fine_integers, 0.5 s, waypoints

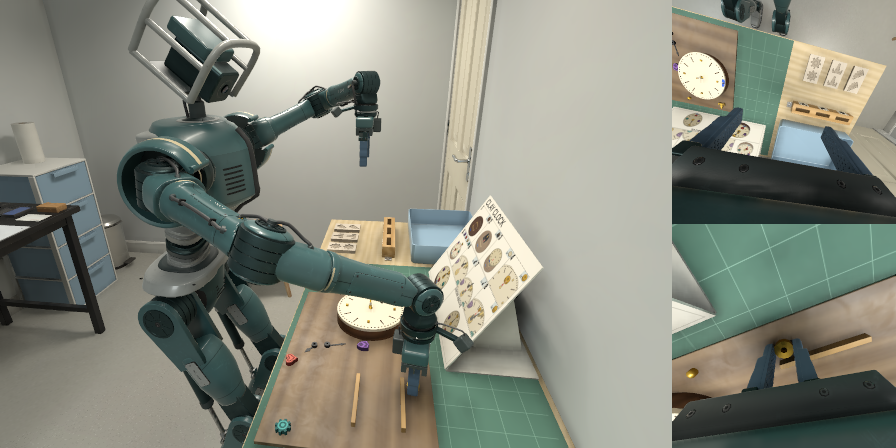R 559 -299 824, 0 0 -100, -14 -99 0, 25. L 419 225 1158, 0 0 -100, 0 100 0, 110. Base. Camera 490 -903 1420, -13 91 -39, 99 14 -1
55907,-29931,82376,31300,-2176,5,2492,41925,22530,115814,11,-31370,66,11000,0,0,0

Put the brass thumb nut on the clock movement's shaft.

55466,-29047,87274,30956,5303,101,1491,41958,22533,115827,12,-31368,66,11000,-8,-10,-1
